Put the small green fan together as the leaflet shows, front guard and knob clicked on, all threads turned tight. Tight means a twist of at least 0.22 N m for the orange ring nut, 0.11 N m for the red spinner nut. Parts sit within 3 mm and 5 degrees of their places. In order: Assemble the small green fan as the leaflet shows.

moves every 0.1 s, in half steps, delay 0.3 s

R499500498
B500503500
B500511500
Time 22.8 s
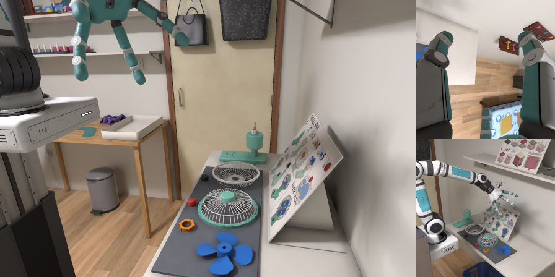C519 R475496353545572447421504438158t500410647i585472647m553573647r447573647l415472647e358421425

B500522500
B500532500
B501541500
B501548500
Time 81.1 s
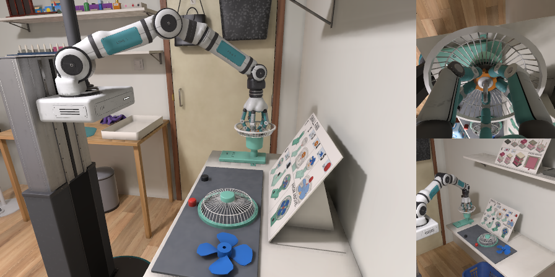C519 R552588529500600500523500403038t500476646i522493646m518518646r482527646l475491644e464477505

R492494492499538502500
R492494494501538502500
R492494494500536500500t501516492l516502493
R492494492498528501500
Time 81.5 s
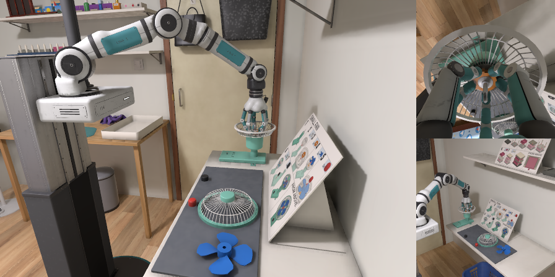C519 R552588529500600500495500400038t500476646i522491646m519517646r482527646l475492644e464477504

R492494492498518501500t501515492i479514486m477489488r511489493l517499492
R492494492500514500500t501516492m476489488l517498493
R492494492500516500500
R492494492500516500500t501515492i479515485m474489487l513501494
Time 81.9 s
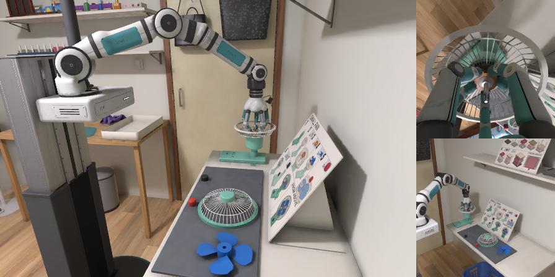C519 R552588529500600500473500404036t500477645i521490646m521516646r483522644l475493644e464477504

R492496492498514501500
R492496492498514501500
R492496492500516500500t501515492i479516485m473490487l512500495
R492496492500518500500t501515492l512499495
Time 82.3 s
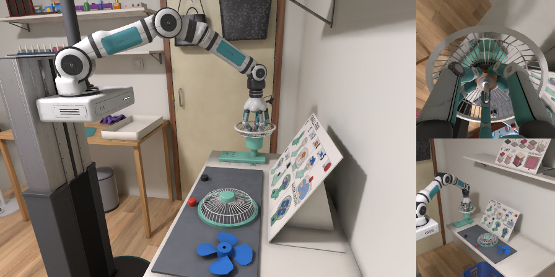C519 R552588529500600501464501407036t500477645i521490647m521516646r484523644l478490643e464477504

R495496497500496500500t501514492i479517485m472491486
Rt502514492m471491486l512498495
R495496497t502514493i477516484r511488493
Rt502514493l512499495
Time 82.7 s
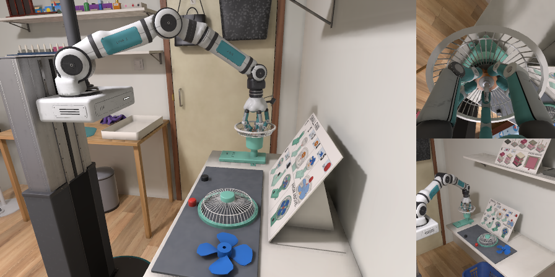C519 R552588529500600501458501409036t500478645i521490647m522516646r484523644l478491643e464477504

Rt502513493i478515484
R498498499500500500500t502513493i479515485r513488492
Rt502513493
Rt502512494i477515484
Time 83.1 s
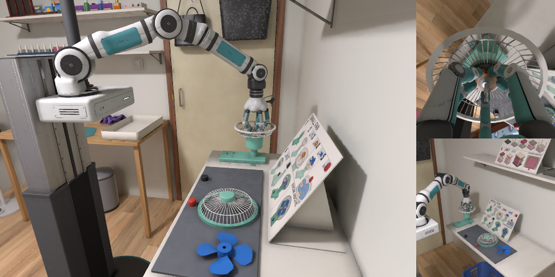C519 R552588529500600501462501407036t500478645i521492646m520518646r482523645l478490643e464478504

R495498497t502512494r514487492
R498498499500500500500t502512493i478514484l512498495
Rt502512493i479514485m472489485r515487491
Rt502511494i478514484l511498496
Rt502511494i477514484m473488485
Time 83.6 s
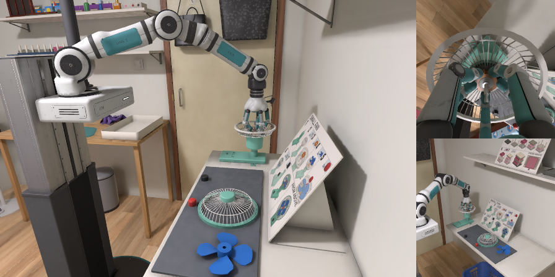C519 R553588529500600501463501407036t500479645i521493646m519518646r482524645l477491643e465478505

Rt502508496i482509489m480487489r511490494l508499497
R493498498499506498500t501503499i494504497m493496497r504496498l503500499
R491496496499508496500t500499500i501500500m500501500r501500500l500499500
Rr500501500l499500500
R495498495500506500500t500500499i500501499m498502500r499501500l499499500
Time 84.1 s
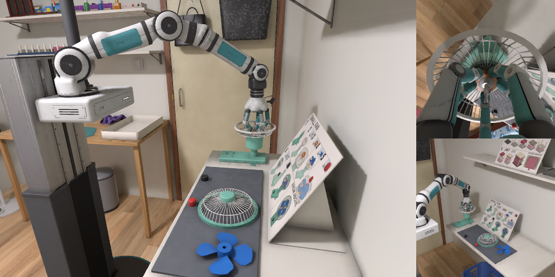C519 R553588529499600501464501407036t500479645i521493646m519519646r481524645l477491644e465479505

Rt500500499i500501499m498502500r498501500l498499500
R495496495t500497500i502501499m498504500r497502500l496498500
Rt500490500i508499499m501508499r495506500l490497501
Rt500485501i514498499m502512500r495508501l488497502
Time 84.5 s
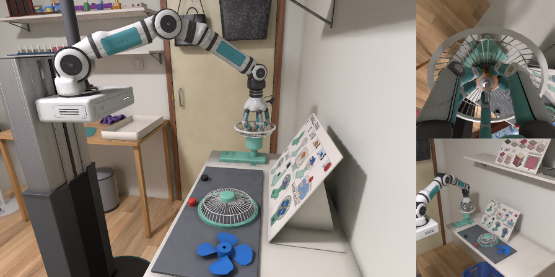C519 R552588529500600501460501408040t500477645i523491647m523519647r481526645l476491644e464478505

Rt500489501i515498499m502513500l491499502
Rt500495501i508498500m498510500r499503501l495500502
Rt500499501i501499501m497503500l499501501
R498490499m497499500r501499500l501501501
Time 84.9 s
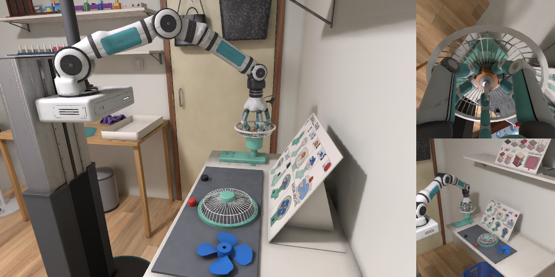C519 R552588529500600501460501408057t500466645i532490646m524527646r476531646l467488645e464477505

R498478499r502498500
R497462497r502498500
R496450493501502498500t500501500i499500500r501499500
R492442479502504491500t500505500i495501500m498497500r502497500l504501500
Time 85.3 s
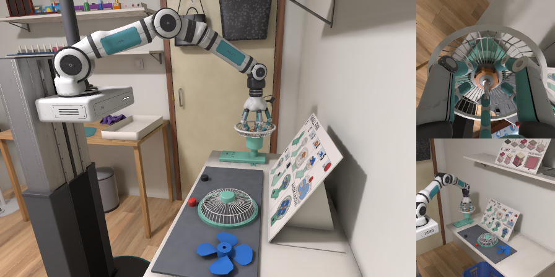C519 R552586529500600501460501408062t500463646i536488647m522532646r476533646l464488646e464477505

R486440464504506484500i495502500r502496500l505501500
R480452443506508476500t500505500i495502500m498497500r502496500l505501500
R472466423506510469500m498497500r503496500l503501500
R468482407506514463500t500501500i498501500m498497500r503497500
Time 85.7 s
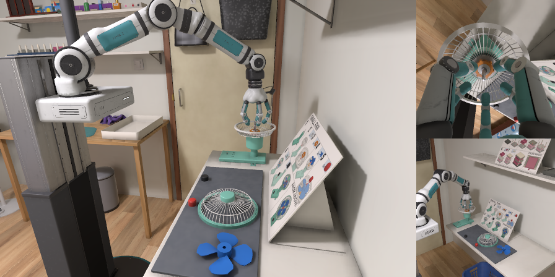C519 R551576526505600502458503409056t500466646i534489647m521530646r478530646l467489647e461469503

R468494401507516457500t500504499i494502498m497495499r504496499l506502498
R466504401504516455500t500500501i499500500m500500501r501500500l500501500
R467508403503516458500t500499500m500500501r500499500l499500500
R468512407503516460500
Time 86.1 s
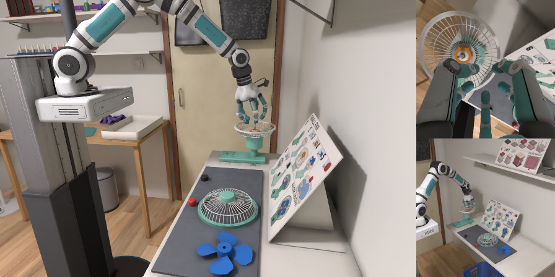C519 R547570509530595505453519414047t500469646i530490647m518526646r481526646l470490647e449449494

R465518398502518462500t500499500
R463524382500522463500
R462528371498524469500
R463530373498524478500
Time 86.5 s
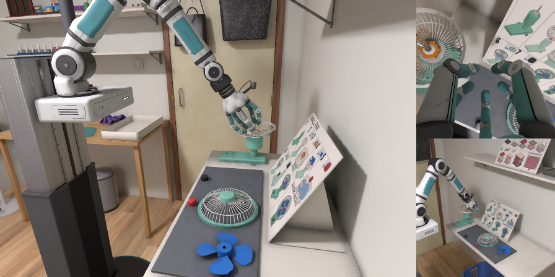C519 R540572489559581502452537421046t500469646i529491646m518526647r482525646l471491646e441441486

R463532375497526488500
R463532375497526497500
R466530377498526499500
R466530377501526502500
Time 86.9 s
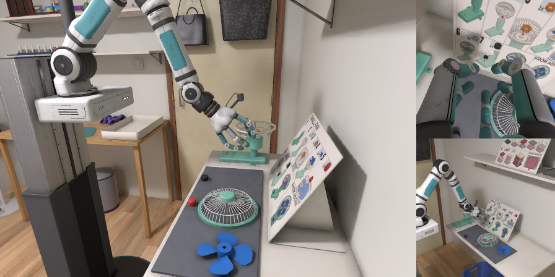C519 R533578461573568490447547430046t500469647i529490647m518525647r482525646l470491646e443443475

R466532377502526508500
R465530375504524515500
R465528375511524526500
R466528377515524533500
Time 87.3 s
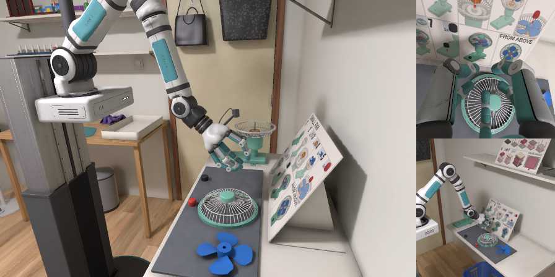C519 R526585433569568476434546441046t500469647i529490647m518525647r482525646l470491646e445448463

R468528378521524540500
R471528381526522542500
R473530395528518542500
R474536408528516542500
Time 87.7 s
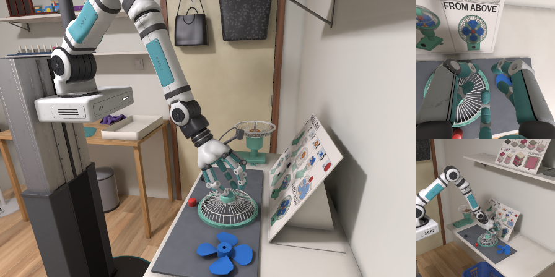C519 R518593406548583472416535458046t500469647i529490647m518525647r482525646l470491646e444452450

R480536429525512539500
R487534452523508531500
R491526475517504522500
R495520491511502516500
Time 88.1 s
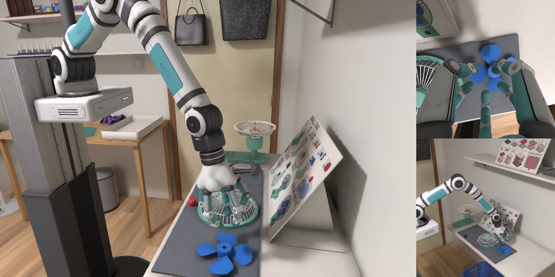C519 R512601384516598488404513476046t500469647i529490647m518525647r482525646l470491646e445464437

R498510501507502509500
hold
hold
hold
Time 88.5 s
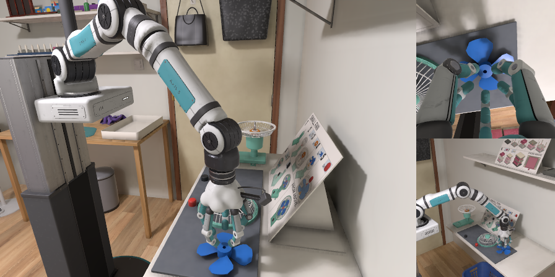C519 R510607379501600499402500480046t500469647i529490647m518525647r482525646l470491646e448479430

hold
hold
R501498504
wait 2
R497500503
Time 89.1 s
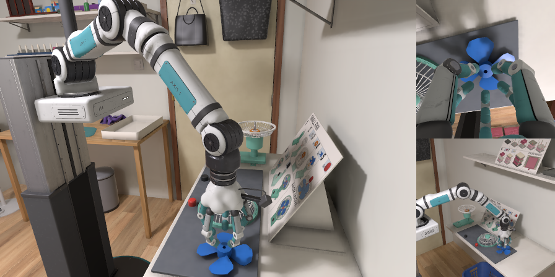C519 R510607379500600500402500480046t500469647i529490647m518525647r482525646l470491646e449480430

R496506501
R496512501
R496520501
R496528501
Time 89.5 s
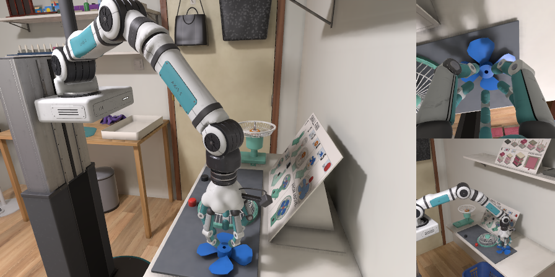C519 R510608380500600500402500480046t500469647i529490647m518525647r482525646l470491646e449480430

R496530501
R498526501t500502500i499501500m499498499r501500500l501500500
R498516501t500505500i495502500m497495499r503497500l504501500
R498508501t500505500m497495500
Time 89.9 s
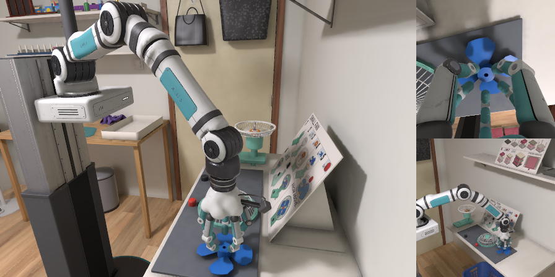C519 R510612380500600500402500480046t500469647i529490647m518525647r482525646l470491646e450483429

Rt500505500i495501500r502497500l504501500
Rt500505500i495501500m497496500r502497500l504501500
Rt500505500i495501500m497496500r502497500l504501500
Rt500505500i499500500m497496500r502497500l504502500
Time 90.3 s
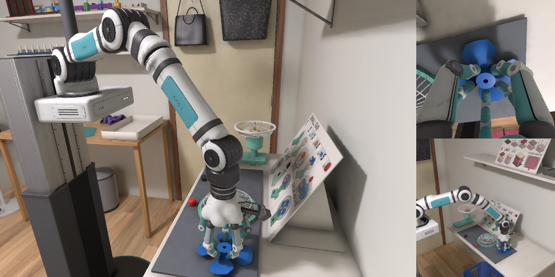C519 R510616379500600500402500480039t500473647i526492647m516522646r484523646l473491646e450486428

Rt500502500m500500499r502496500l502501500
Rt500502499i494502497m497496497r502497498l504501498
Rt500506496i488504494m493491494r506492495l510503495
Rt500510494i483506491m490486492r509488492l515504492
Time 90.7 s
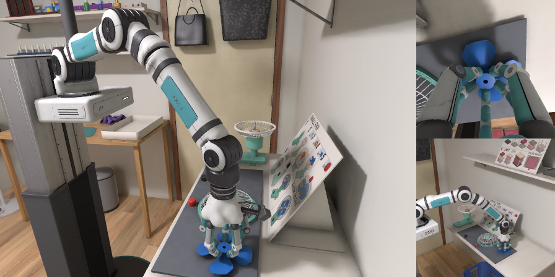C519 R510616379501600500402501480032t500478647i523492647m514519647r485520647l476492647e450486428

Rt500510495
Rl514504493
Ri485505493
R497494503
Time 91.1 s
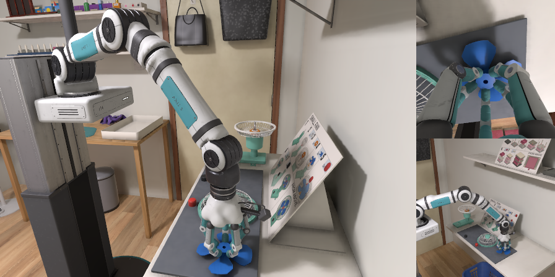C519 R510616379501600500402501480029t500479646i522493646m513518646r486519646l477493646e450486428

R497484503
R496466501
R499450502
R502438514500498500500
R506434529500494500500
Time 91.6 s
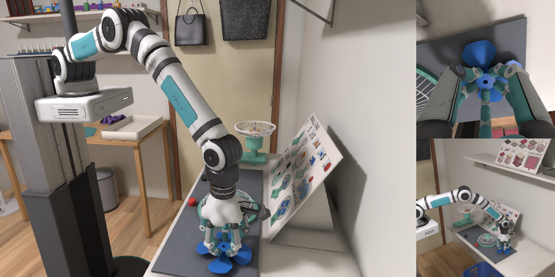C519 R510615379500600500402500480029t500479646i521493646m513518646r486519646l478493646e450485428

R512438551500490500500
R518444572500488500500
R525452597501484502500
R529458612501480502500
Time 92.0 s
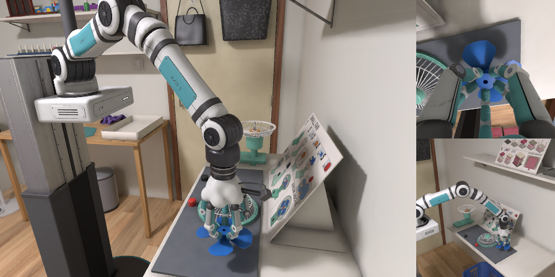C519 R511603382501600500402500478029t500479646i521493646m513518646r486519646l478493646e448476432

R532462622500478500500
R532464624500476500500i484504492m491488493r510490494
R532464624500476500500
R532464624502476499500
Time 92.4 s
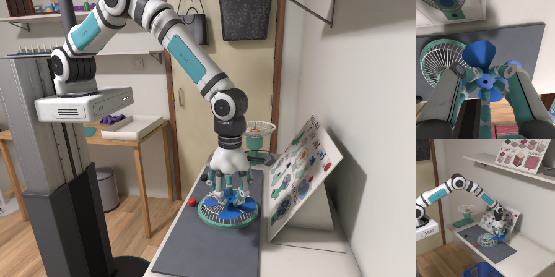C519 R516593402500600500406500466029t500479646i521493646m513518646r486519646l478493646e450464443

R532464624502476499500
R532464624502474499500
R532464622502474499500
R532466622501476502500
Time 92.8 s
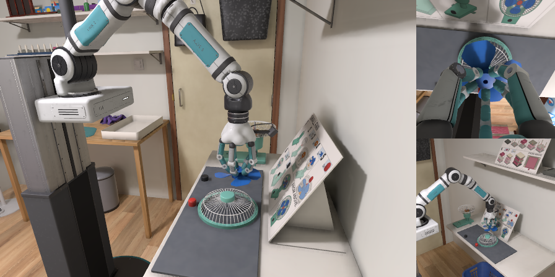C519 R524585430500600499414500450029t500479646i521493646m513518646r486519646l478493646e451456458

R534464621500476500500
R534466621502476499500r509490493l515503493
R531468620502476499500
R530474616502478499500
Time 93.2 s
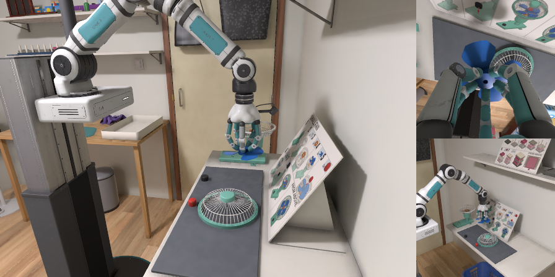C519 R532578457500600499425499434029t500479646i521493646m513518646r486519646l478493646e452452471

R529480612502480499500
R529486610502480499500
R528492607500480500500
R526496603500482500500
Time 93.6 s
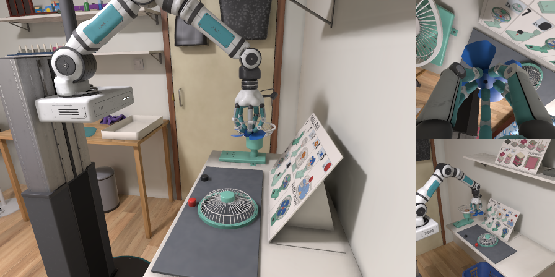C519 R539571484500600499438500421029t500479646i521493646m513518646r486519646l478492646e453453483

R525498599502484499500
R524500593502484499500
R520500578502486499500
R514500558502490499500
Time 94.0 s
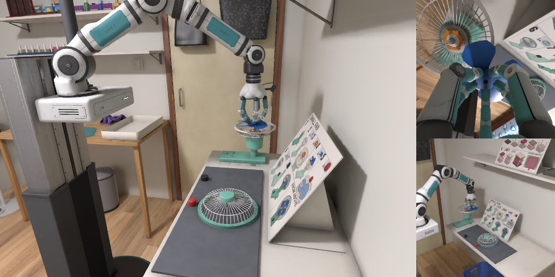C519 R546570508500600499450499413029t500479646i521493646m513518646r486519646l478492646e457459494

R510500537
R503500520500498500500
R500498506499498498500
R498498501
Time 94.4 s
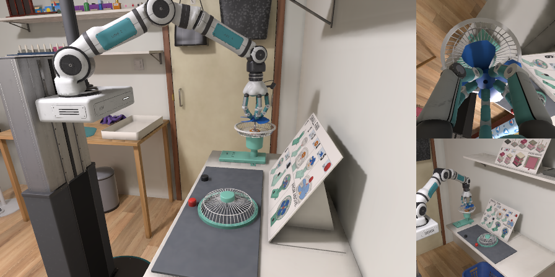C519 R551570526500600500460500409029t500479646i521493646m513518646r486519646l478492646e460467502

R498498499502500499500
hold
hold
R497496497
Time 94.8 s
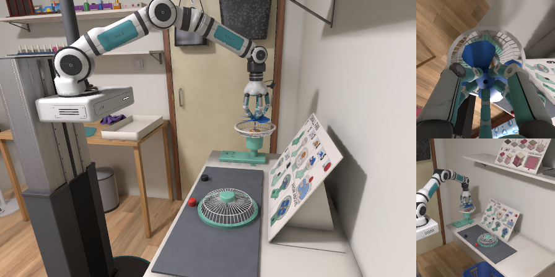C519 R552570529500600499461500408029t500479646i521493646m513518646r486519646l478492646e460469504

hold
R497498497
R496500495
R498504492
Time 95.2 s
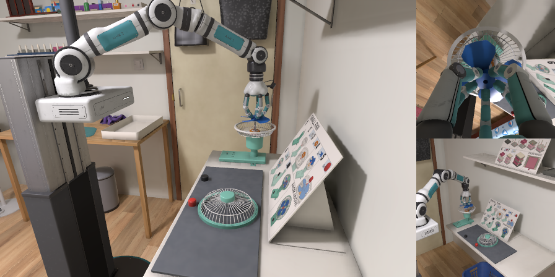C519 R552571529500600500461500408029t500479646i521493646m513518646r486519646l478492646e460469504

R496506495
R498506499
R498506499
R498506499i485505492m491489494l515502493
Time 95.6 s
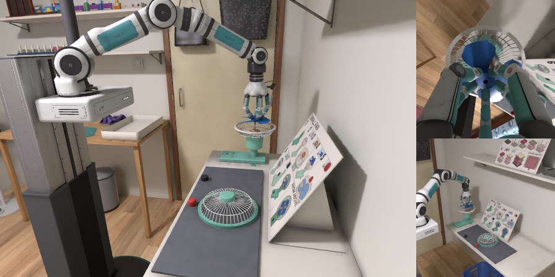C519 R552572528500600500461500408029t500479646i521493646m513518646r486519646l478492646e461469504

R496506499
R496506499
R497506497
R497506497
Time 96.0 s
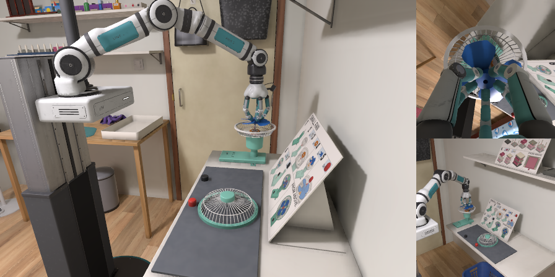C519 R552573528500600500461500408029t500479646i521493646m513518646r486519646l478492646e461470504

R497506497
R498506499
R498506499
R498508499
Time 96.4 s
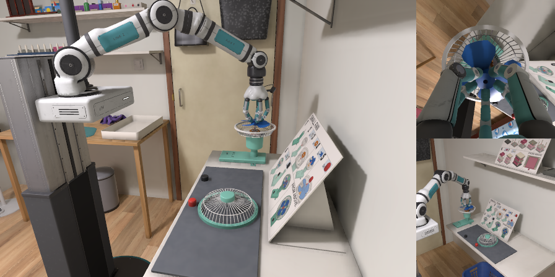C519 R552575528500600500461500408029t500479646i521493646m513518646r486519646l478492646e461471504

R498506499
R498506499
R497506497
R497506497
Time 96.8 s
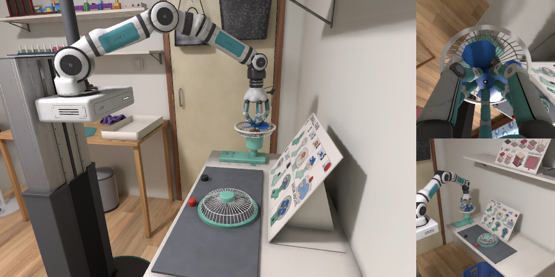C519 R552578528500600500461500408029t500479646i521493646m513518646r486519646l478492646e462472504

R496506499
R496506499
R497506497
R497506497
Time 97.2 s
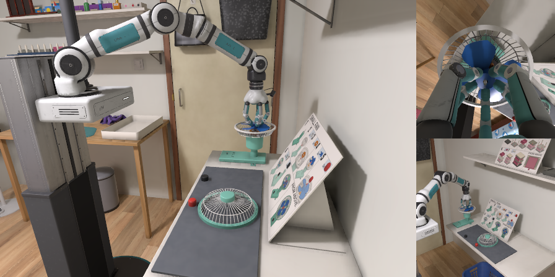C519 R552579528500600500461500408029t500479646i521493646m513518646r486519646l478492646e462473504

R498506499
R498508499i484504492m492488493r510491494l515504492
R498498499
hold
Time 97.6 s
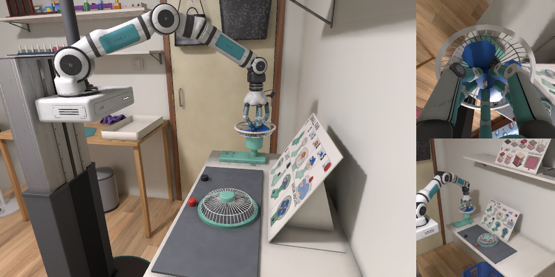C519 R552581528500600500461500408029t500479646i521493646m513518646r486519646l478492646e463474504

hold
hold
hold
hold
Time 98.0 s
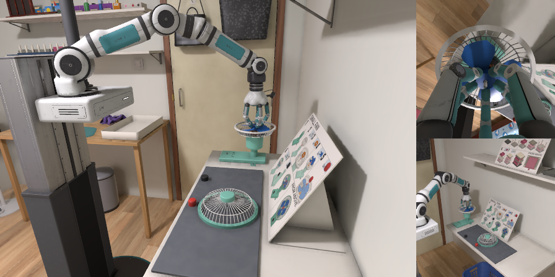C519 R552581529500600500461500408029t500479646i521493647m514518646r487519646l478493646e463474504

R497498497t500509496i485505492m491489493r509491494l514502493
Rt500504498i493502497m496495497r504496497l507501497
R497498497500498500500t500500499i499500500m500500501r500500501l500501500
Rt500499500i501500500m501500500r500501500l499500500
R498498499500502500500m500501500r500501500
R498498499500502500500t500499500i501500499m500500499r500501499l500500499
Rt500498500i501500500m501501500l499499500
R495490497500498500500t500494500i506498500m503505500r497504500l495498500
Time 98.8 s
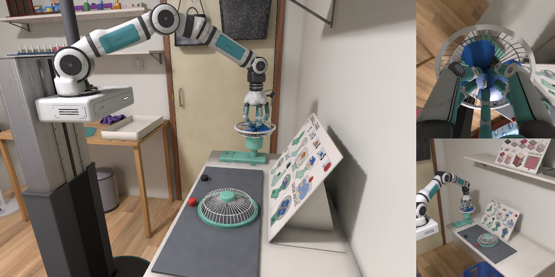C519 R552581528500600500461500408032t500477646i523492647m515519647r486520646l476492646e463474504

R495480497t500492500i506498500m504507499r496505500l493497500
R491468490501492496500m503505500r496504501l495499501
R484462481502484491500t500501501i499501500m499499500r500499501l501501501
R471460464501470483500t500502500i496502499m498497499r501498500l503501499
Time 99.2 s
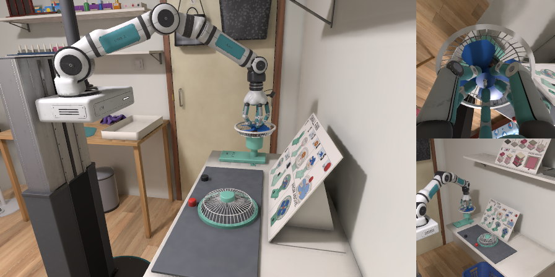C519 R552580528500600500461500408038t500473646i526491647m516521647r484522646l474491646e463473504

R459464451501458475500t500499501i499501500m499500500r501500500l501500500
R452474441497450468500t500501500i498501500m499499500r501498500l503501500
R448486433492446465500t500503499i497501499m498498499r502497499l503501499
R445496430492450463500t500508497i491503496m495492496r506492496l509503496
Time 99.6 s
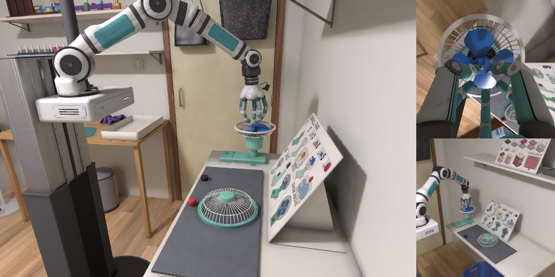C519 R548572523510600502478504402041t500471646i526492646m517522646r483523646l472491646e457462501

R441506423497476459500t500499500i500499500m501500500r501500500l501500500
R435512416501502458500t500502500i496501499m498497499r502497499l504501499
R441512429504510463500t500498501i504498502m502503502r497503502l496499502
R454512446503510474500t500502499i498501499m498498499r501498499l502501499
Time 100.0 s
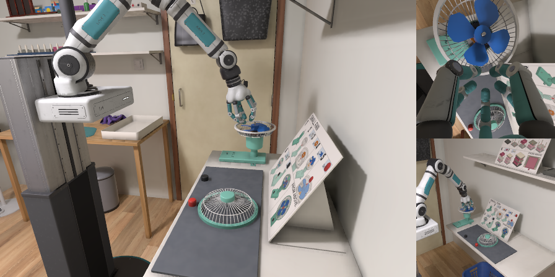C519 R538570509536593506515500401032t500475645i522493644m514519644r486519644l477493644e443443494

R464514452501510481500t500499501i504499502m502503502r498503502l497499502
R466516451501510483500r499502501
R463516450495502483500
R451526437472482483500
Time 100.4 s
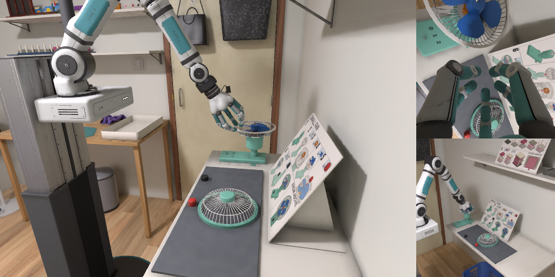C519 R527573495557582504508500400033t500475645i522493645m514519645r486519645l477493645e435436488

R441536423450462485500
R437540416441452496500
R436542412438450509500
R437542414440450523500
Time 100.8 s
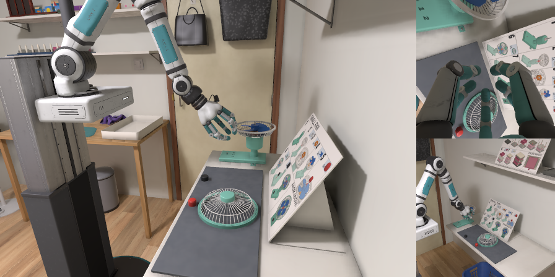C519 R518578482567574499515485402038t500473647i525492647m516522647r484522646l475492647e436437484

R440538419447450533500
R441536421455452540500
R446534424468458542500
R451534428481466545500
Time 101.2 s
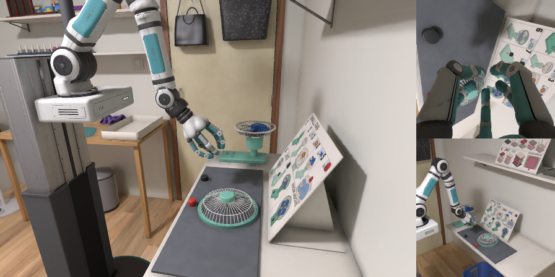C519 R505587463562578491552450431038t500473647i525492647m516522647r484522646l475492647e440440475

R454536430492478546500
R456544431505498546500
R461546440512506544500
R471542454513494540500
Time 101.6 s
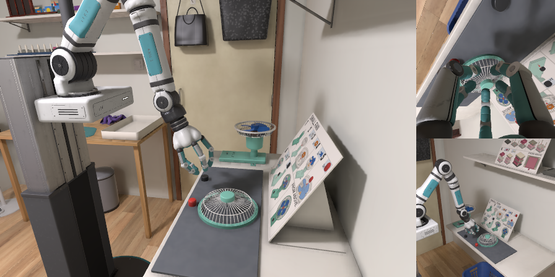C519 R493596447538592489583461461038t500473647i526492647m516522647r484522646l475492647e439441465

R481532470510480530500
R490524486506476521500
R497514497503480512500
hold
